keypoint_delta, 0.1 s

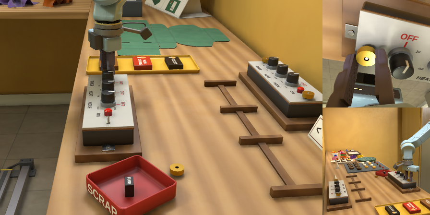R -117 317 896, 0 100 0, 55 0 -84, 24. Camera 398, 1 42 91, 100 -3 0

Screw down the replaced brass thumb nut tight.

R500499499505500494495500510
